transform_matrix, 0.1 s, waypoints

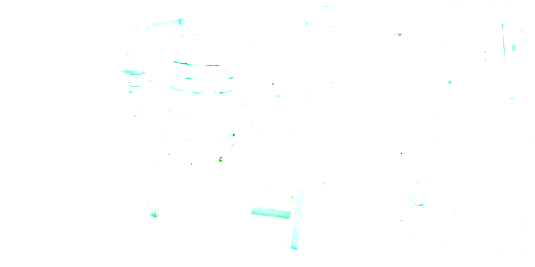R 431 -89 179, 0 0 -100, 0 -100 0, 128. L 441 463 40, 0 0 -100, -90 -45 0, 13. Base. Camera -231 837 403, 73 -58 -36, -62 -79 1
right matrix: 1.000 -0.001 -0.001 0.431 -0.001 -1.000 0.000 -0.089 -0.001 0.000 -1.000 0.179; gripper: 0.128
left matrix: 0.445 -0.895 0.003 0.441 -0.895 -0.445 -0.004 0.463 0.005 -0.001 -1.000 0.040; gripper: 0.013
base: 0.000 0.000 0.000

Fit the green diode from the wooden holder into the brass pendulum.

right matrix: 1.000 -0.001 -0.001 0.431 -0.001 -1.000 0.000 -0.090 -0.001 0.000 -1.000 0.178
left matrix: 0.443 -0.896 -0.001 0.440 -0.896 -0.443 0.002 0.462 -0.002 0.000 -1.000 0.055; gripper: 0.010
base: 0.000 0.000 -0.001
